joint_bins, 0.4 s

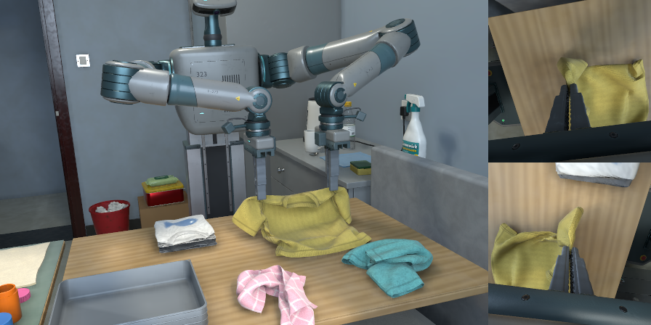R joints 92 12 -101 104 89 -79 -1, 524 33 108, 1 0 -100, -100 -5 -1, 4. L joints 109 45 -125 121 91 -65 -16, 514 247 107, 0 1 -100, 100 5 0, 4. Torso joints 688. Base. Camera 1679 -246 478, -95 20 -23, 21 98 -5

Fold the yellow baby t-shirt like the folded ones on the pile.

115 127 117 147 106 135 153 12 102 134 132 147 93 127 155 13 128 128 128 128
